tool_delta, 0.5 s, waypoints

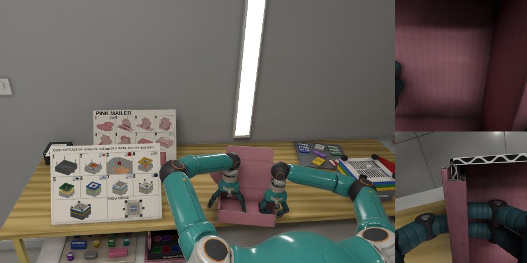R 340 935 995, 0 100 1, -100 0 10, 5, tips 0 -11 126, 12 11 128, -12 11 129. L 153 928 1041, 0 100 1, -100 0 10, 126, tips 0 75 146, 12 -74 146, -12 -74 146. Base. Camera 944, 1 48 88, 100 -3 0

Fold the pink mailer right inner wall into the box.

R498502504500501500517t500490503i500508501m500508501 L501500511494501500500t500500500i500504502m500503502 B500500500
